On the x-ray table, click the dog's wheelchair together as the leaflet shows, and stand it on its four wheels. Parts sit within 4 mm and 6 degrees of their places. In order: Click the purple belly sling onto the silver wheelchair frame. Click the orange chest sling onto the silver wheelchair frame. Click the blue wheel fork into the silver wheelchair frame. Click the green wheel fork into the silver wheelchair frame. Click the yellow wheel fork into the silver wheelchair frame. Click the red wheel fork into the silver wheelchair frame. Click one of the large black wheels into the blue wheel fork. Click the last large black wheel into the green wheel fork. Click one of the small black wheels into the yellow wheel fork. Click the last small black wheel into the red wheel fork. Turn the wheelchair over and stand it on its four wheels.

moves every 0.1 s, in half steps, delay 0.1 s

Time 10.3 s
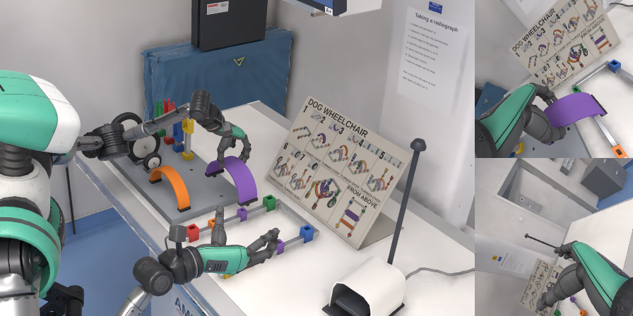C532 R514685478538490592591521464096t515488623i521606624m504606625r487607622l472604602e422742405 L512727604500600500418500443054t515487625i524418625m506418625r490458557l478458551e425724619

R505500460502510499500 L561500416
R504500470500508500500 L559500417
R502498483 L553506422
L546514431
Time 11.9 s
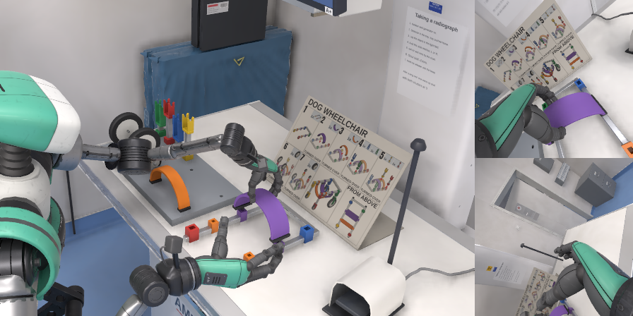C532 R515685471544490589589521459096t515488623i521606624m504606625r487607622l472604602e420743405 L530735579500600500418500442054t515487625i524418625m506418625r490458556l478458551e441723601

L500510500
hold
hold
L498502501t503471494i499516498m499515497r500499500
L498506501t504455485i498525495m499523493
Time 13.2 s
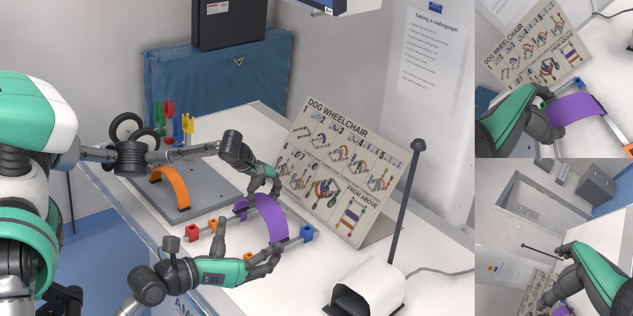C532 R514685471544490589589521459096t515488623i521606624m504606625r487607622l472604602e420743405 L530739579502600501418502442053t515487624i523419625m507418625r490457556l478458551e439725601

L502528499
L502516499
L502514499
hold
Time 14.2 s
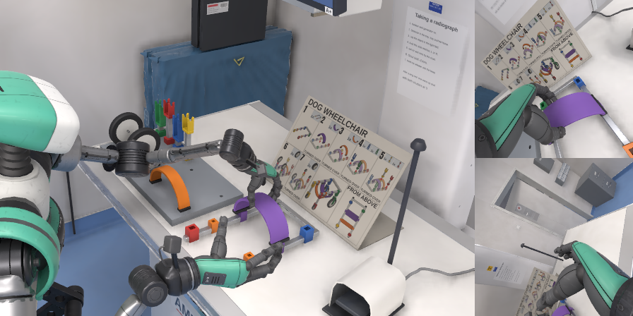C532 R515685471544490589589521459096t515488623i521606624m504606625r487607622l472604602e420743405 L530739579500600501418501442055t514488624i524418625m506418625r490457556l478458551e440725601

L500500500t500501500i500498500m500498500
L500492500t500501500i500498500m500498500
L499466498t501504499i500494500m500495500r500501501l500501501
L494444501499500498500t501511499i500490500m500490500r500502504l500500503
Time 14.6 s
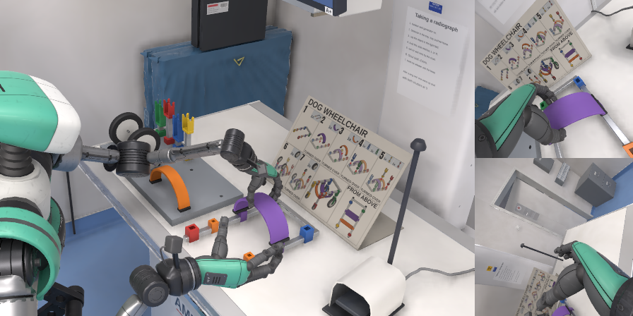C532 R515685471544490589589521459096t515488623i521606624m504606625r487607622l472604602e420743405 L530738579500600501418500442060t514491624i524416625m506415625r490457556l478458551e440724601

L470440517t501509500i500491500m500490500l500501504
L443450534t500504501i500496500m500495500r500502504l501502506
L421472547t500499501i500501500m500501500r500501505e455508559
L410490552m500503500l500500502
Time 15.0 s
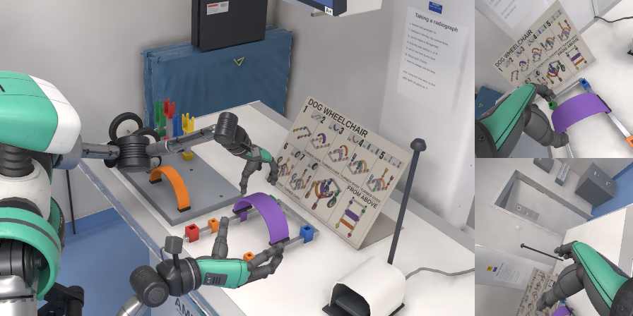C532 R515685471544490589589521459096t515488623i521606624m504606625r487607622l472604602e420743405 L522726584501600501418501442079t515500624i524406625m506406625r490460561l478460557e436723608

L405500555i500502500r500499503l500500502
L406502553r500500502
L406500553e413492574
L406500553499502503500e397460587
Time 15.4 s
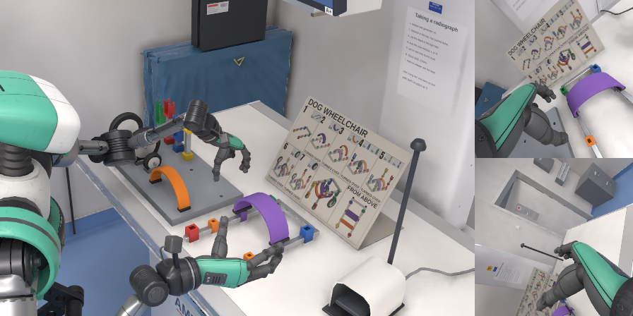C532 R515685471544490589589521459096t515488623i521606624m504606625r487607622l472604602e420743405 L502726594501600500418501442075t515498625i524408625m506408625r490460566l478460559e420725622

L405498555l501501500e384440588
L405502555e378440573
L408502553498500501500
L413500549
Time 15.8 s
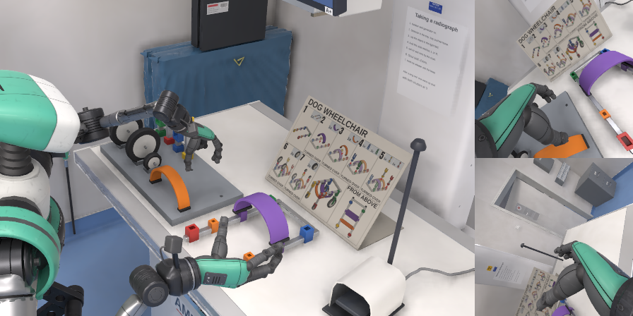C532 R515685471544490589589521459096t515488623i521606624m504606625r487607622l472604602e420743405 L483726606501600500418501443075t515498625i524409625m506409625r490460566l479461559e394713637

L425500542
L441502530
L451506523e403346478
L462514519e432398472
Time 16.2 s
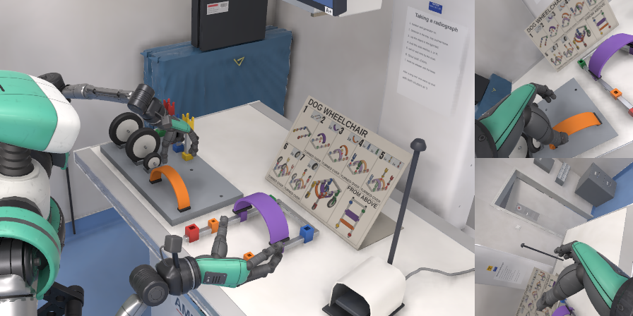C532 R515685471544490589589521459096t515488623i521606624m504606625r487607622l472604602e420743405 L468727613500600500418500443075t515498625i524409625m506409625r490460566l479461559e369683638

L477524515
L490524510
hold
L498502501
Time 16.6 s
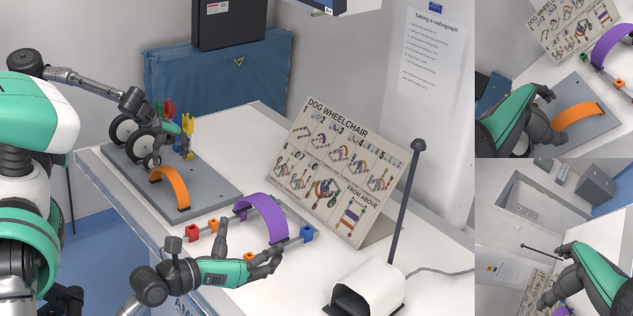C532 R515685471544490589589521459096t515488623i521606624m504606625r487607622l472604602e420743405 L463731616500600499418500443075t515498625i524409625m506409625r490460566l479461559e364676635

hold
Li500502500m500501500
L499508498t500494500i500506500m500505500
L498522497503500501500t500489500
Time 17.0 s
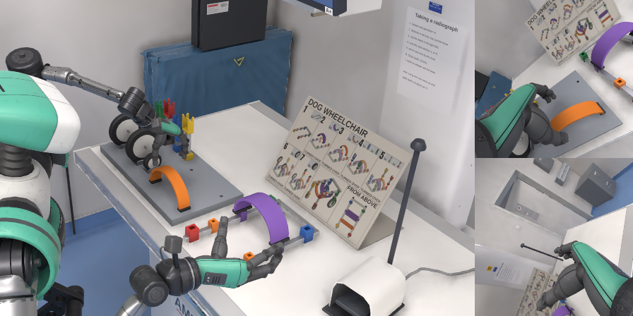C532 R515685471544490589589521459096t515488623i521606624m504606625r487607622l472604602e420743405 L463731616500600499418500443074t515498625i524409625m506409625r490460566l479461559e363676635

L498532497i500506500m500505500
L499536498t500497500i500505500m500505500
L498536501t500498500m500505500
L498530501t500494500i500503500m500503500
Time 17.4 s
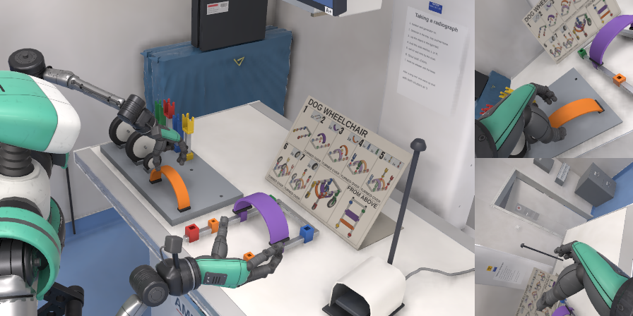C532 R515685471544490589589521459096t515488623i521606624m504606625r487607622l472604602e420743405 L463737615500600501418500443058t515489625i524417625m506415625r490460566l479461559e365677635

L498520501t500501500i500501500m500501500
L500508500t500501500m500501500
hold
hold
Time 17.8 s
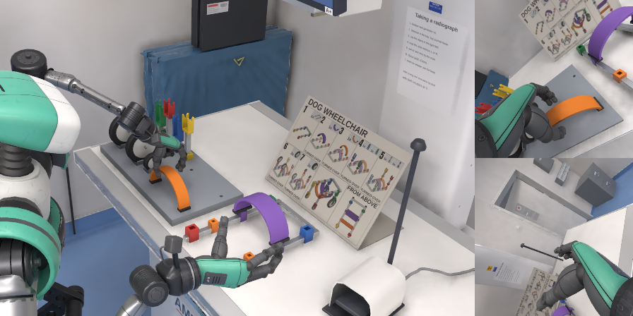C532 R515685471544490589589521459096t515488623i521606624m504606625r487607622l472604602e420743405 L463742615500600501418500443054t515488625i524419625m506419625r490460566l479461559e365678636

Lt500499500i500501500m500501500
Lt500495500i500505500m500505500
hold
Lt500496500i500505500m500505500
Lt500496500i500505500m500505500
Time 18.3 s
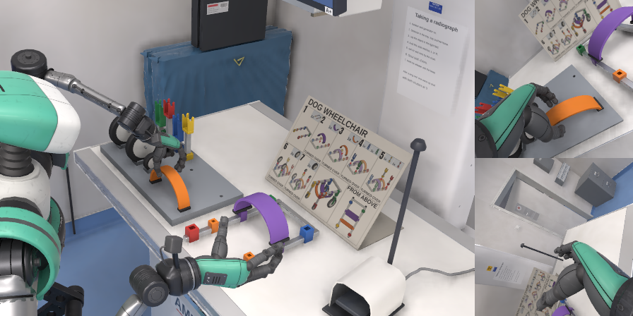C532 R515685471544490589589521459096t515488623i521606624m504606625r487607622l472604602e420743405 L463742615500600501418500443044t515483625i524424625m506424625r490460566l479461559e365678636

Lt500496500i500505500m500505500
Lt500496500i500505500m500505500
Lt500495500i500505500m500505500
Lt500495500i500505500m500505500
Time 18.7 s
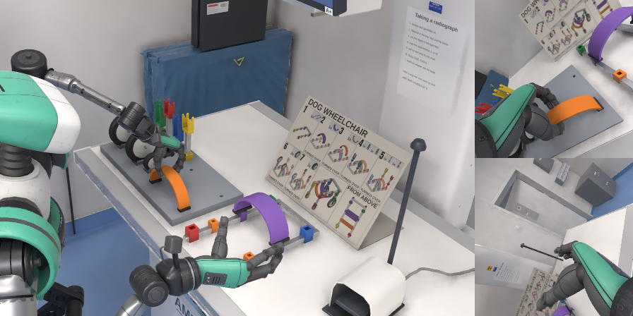C532 R515685471544490589589521459096t515488623i521606624m504606625r487607622l472604602e420743405 L463742615500600501418500443035t515479625i524430625m506429625r490460566l479461559e365678636

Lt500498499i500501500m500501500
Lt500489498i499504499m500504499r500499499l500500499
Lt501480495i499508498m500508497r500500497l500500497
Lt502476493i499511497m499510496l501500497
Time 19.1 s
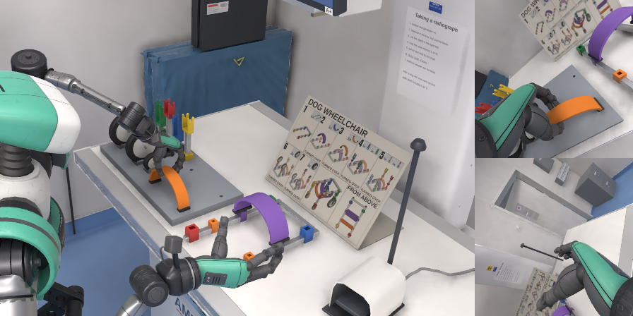C532 R515685471544490589589521459096t515488623i521606624m504606625r487607622l472604602e420743405 L463742615500600501418500443032t515478624i523431625m506431625r490460565l479461559e365678636

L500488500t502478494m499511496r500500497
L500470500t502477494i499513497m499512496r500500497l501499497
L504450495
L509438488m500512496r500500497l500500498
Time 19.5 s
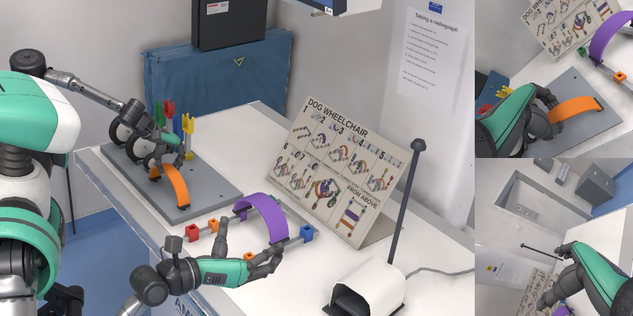C532 R515685471544490589589521459096t515488623i521606624m504606625r487607622l472604602e420743405 L463736615500600501418500443023t516472624i524435625m506433625r490460561l479460554e365677636

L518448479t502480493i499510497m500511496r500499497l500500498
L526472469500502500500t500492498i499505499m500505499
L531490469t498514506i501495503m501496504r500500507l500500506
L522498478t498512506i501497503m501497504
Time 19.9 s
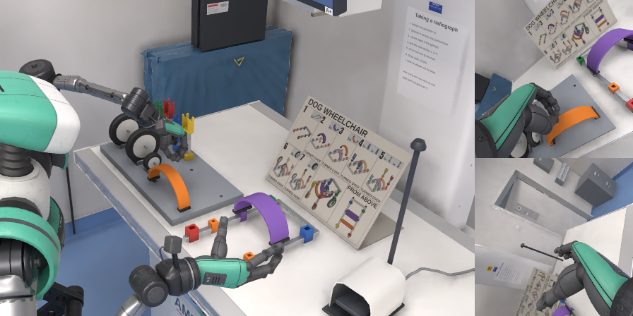C532 R515685471544490589589521459096t515488623i521606624m504606625r487607622l472604602e420743405 L468729609500600501417501444000t516456620i523443624m506443622r490460560l479461554e375693640

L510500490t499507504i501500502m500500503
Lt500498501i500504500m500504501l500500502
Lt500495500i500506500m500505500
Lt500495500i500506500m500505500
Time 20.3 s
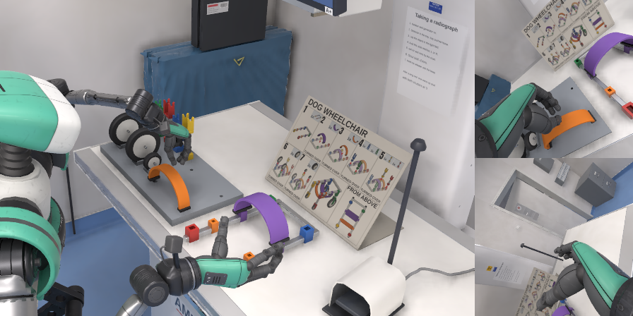C532 R515685471544490589589521459096t515488623i521606624m504606625r487607622l472604602e420743405 L469728608500600501417501444003t515462624i524444626m506445625r490460566l479461560e379700640

L500500500t500496500i500506500m500505500
Lt500503500i500498500m500497500
L496502505501498502500t500510500i500490500m500490500
L490504508504498503500t500515500i500482501m500484500
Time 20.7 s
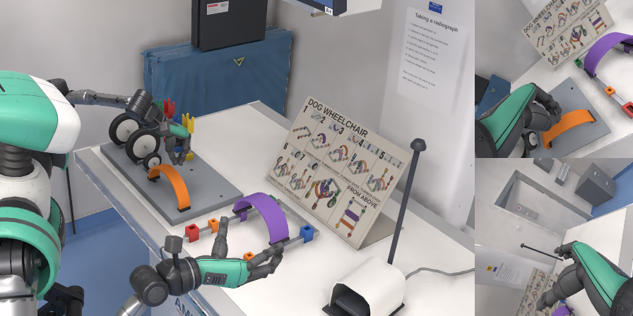C532 R515685471544490589589521459096t515488623i521606624m504606625r487607622l472604602e420743405 L469729609500600501418501443004t515463624i524444626m506443625r490460566l479461560e379699640

L487504510505498502500t500517500i500482500m500483500
L485504511505498502500t500517500i500483499m500483500
L486504512505498504500t500514500i500487499m500487500
L487506510505496504500m500492500
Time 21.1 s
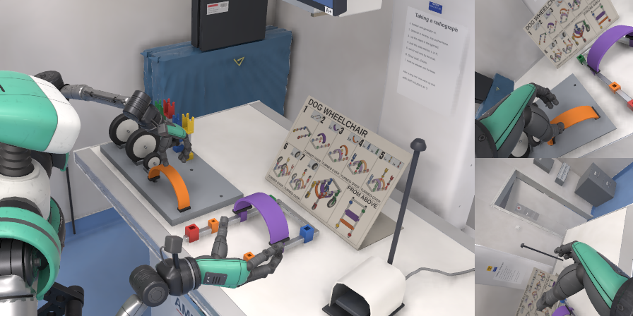C532 R515685471544490589589521459096t515488623i521606624m504606625r487607622l472604602e420743405 L467730611498600505418501442043t515482624i524424626m506424626r490460566l479461560e376694640

L488506511504496503500
L488504511504498503500
hold
L497500502
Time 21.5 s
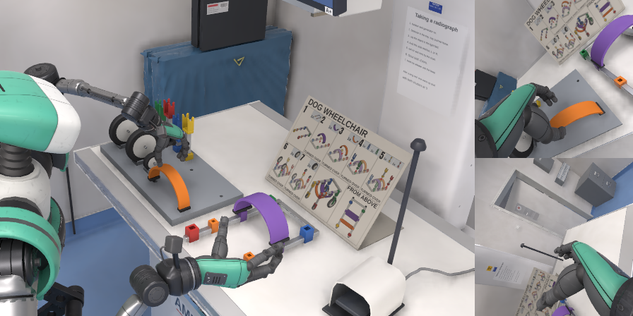C532 R515685471544490589589521459096t515488623i521606624m504606625r487607622l472604602e420743405 L464731613496600507419501441054t515488624i524419625m506419625r490460566l479461560e372688639

hold
hold
L498518501
L497536504
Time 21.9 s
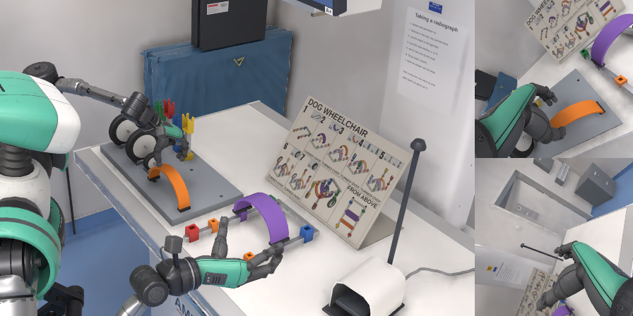C532 R515685471544490589589521459096t515488623i521606624m504606625r487607622l472604602e420743405 L464731613496600507419501441054t515488624i524419625m506419625r490460566l479461560e372687639

L497542504
L497538504
L498524501
hold
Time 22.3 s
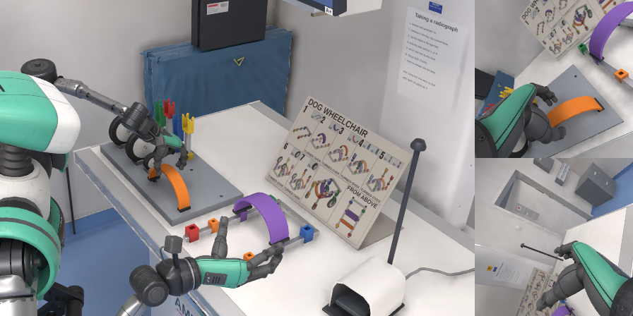C532 R515685471544490589589521459096t515488623i521606624m504606625r487607622l472604602e420743405 L463740614496600507419501441054t515488624i524419625m506419625r490460566l479461560e371685638

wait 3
Lt500496500i500503500m500503500
Lt500494500i500505500m500505500
Li500505500m500505500
Lt500496500i500505500m500505500
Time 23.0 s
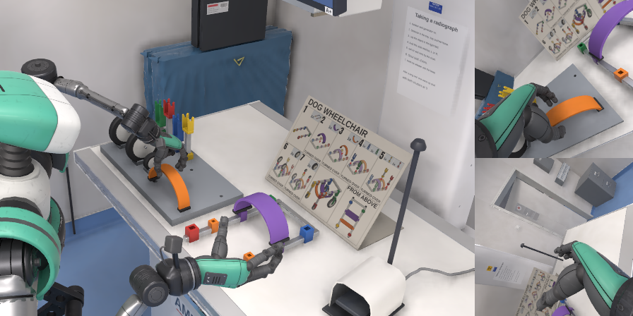C532 R515685471544490589589521459096t515488623i521606624m504606625r487607622l472604602e420743405 L463740614496600507419501441046t515484624i524422625m506422626r490460566l479461560e371685638

Lt500496500i500505500m500505500
Lt500496500i500505500m500505500
Lt500496500i500505500m500505500
Lt500496500i500505500m500505500
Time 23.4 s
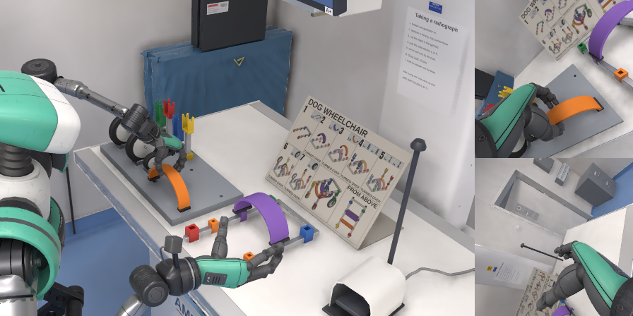C532 R515685471544490589589521459096t515488623i521606624m504606625r487607622l472604602e420743405 L463740614496600507419501441036t515479625i524429625m506429626r490460566l479461560e371685638

Lt499500500i500505500m500506500
Lt500492498i499503499m500503498r500500499l500500499
Lt501482496i499506498m500506497r500500497l500500497
Lt502474493i499509497m499509496l501500497
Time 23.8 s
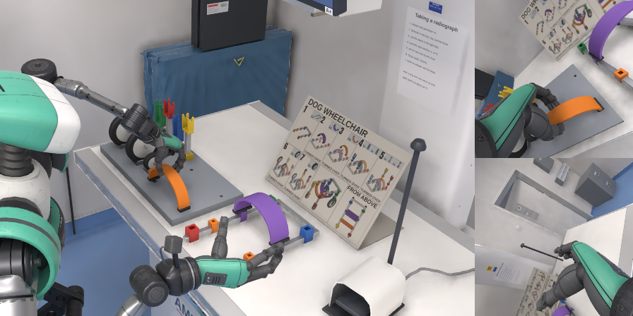C532 R515685471544490589589521459096t515488623i521606624m504606625r487607622l472604602e420743405 L463740614496600507419501441032t515479624i524431625m506431625r490460565l479461559e371685638

L500496500t502477494r500500497
L500482500t502477493i499512497m499511496r500500497l501499498
L500466500t502477494r500500497l501500498
L506448494r500500497l500500498
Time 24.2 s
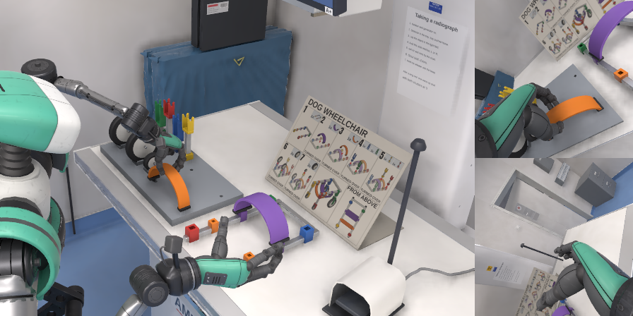C532 R515685471544490589589521459096t515488623i521606624m504606625r487607622l472604602e420743405 L464738614496600507419501441031t515477624i524431625m506431625r490460561l479460556e371685638

L514440488r500500497l500500498
L521456479497500499500e567622506
L527478471r500499498l500499498e582624495
L533490465e588598485
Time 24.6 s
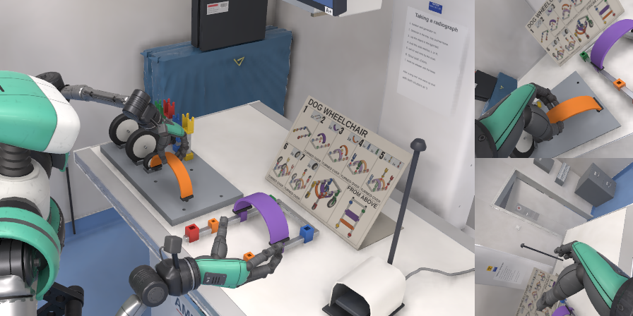C532 R515685471544490589589521459096t515488623i521606624m504606625r487607622l472604602e420743405 L467728610497600506419501441031t515477624i524431625m506431625r491460559l479460553e382705639

L538490461500500500500
L548494446497502499500r499499499l500499499e594542475
L561496432e599514472
L568498425497502499500e598494471
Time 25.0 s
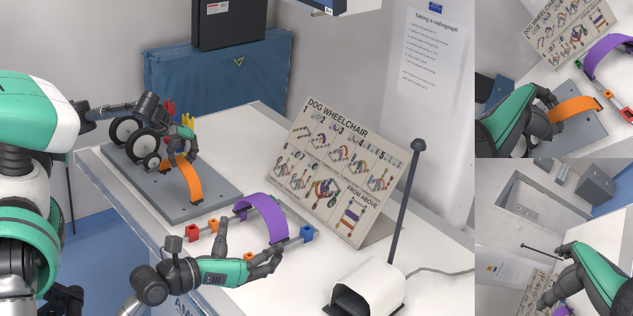C532 R515685471544490589589521459096t515488623i521606624m504606625r487607622l472604602e420743405 L474726602497600505419500441031t515477624i524431625m506431625r490459557l479459552e397714636

L572498423496502497500r500499499e590478468
L570500424e582470466
L569498427496500497500e577466462
L569498427495500496500e573478455
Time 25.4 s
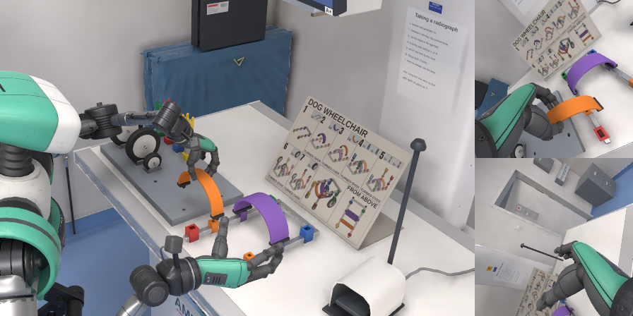C532 R515685471544490589589521459096t515488623i521606624m504606625r487607622l472604602e420743405 L491726585498600503418500442031t515477624i524431625m506431625r490458556l478458551e421709627

L569502427495502496500e571494447
L562512431e561504445
L554520440
L536524457496500497500
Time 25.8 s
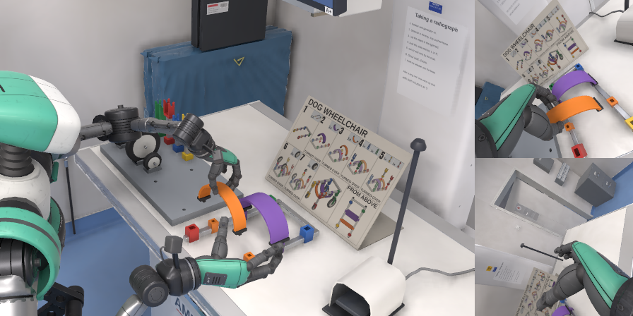C532 R515685471544490589589521459096t515488623i521606624m504606625r487607622l472604602e420743405 L505728570499600501418500443031t515477624i524431625m506431625r490458556l478458551e435709616

L520524475
L509516491
L501506497
hold
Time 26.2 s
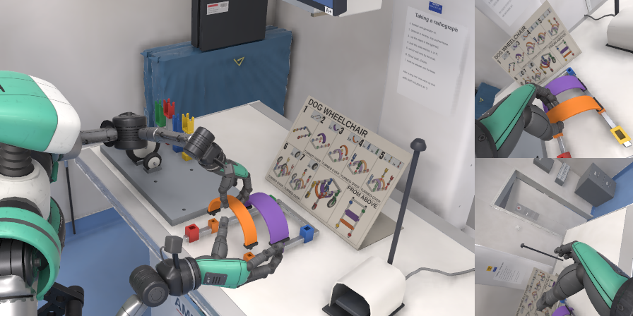C532 R515685471544490589589521459096t515488623i521606624m504606625r487607622l472604602e420743405 L510732565500600500418500443031t515477624i524431625m506431625r490458556l478458551e437710613

hold
L496502497502500499500
L495506496503502498500
L496510497
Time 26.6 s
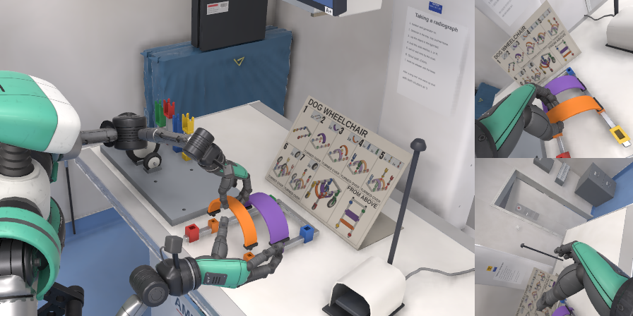C532 R515685471544490589589521459096t515488623i521606624m504606625r487607622l472604602e420743405 L509732565500600500418500443031t515477624i524431625m506431625r490458556l478458551e436710613

L498512501502500499500
L500514500
L500514500
L500514500
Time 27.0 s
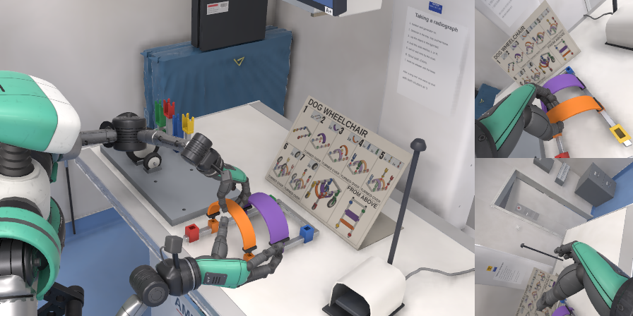C532 R515685471544490589589521459096t515488623i521606624m504606625r487607622l472604602e420743405 L509735565501600502418502443031t515477624i524431625m506431625r490458556l478458551e436712613

L498514501
L498510501
hold
hold
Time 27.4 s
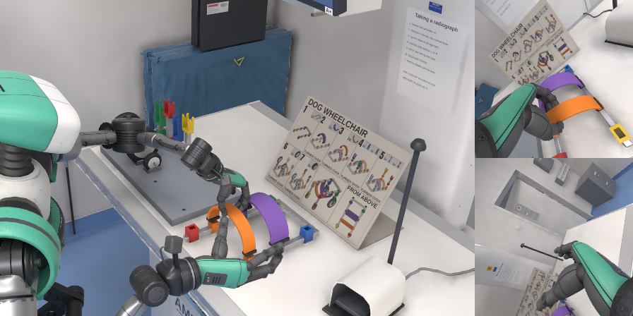C532 R515685471544490589589521459096t515488623i521606624m504606625r487607622l472604602e420743405 L509737565501600502418502443031t515477624i524431625m506431625r490458556l478458551e435713614

hold
L500502500t504465486i497519494m500517493r500499500
L500506500t506452476i496526490m500524489
L500512500t506451475m499524489
L500516500i498527490m498525489
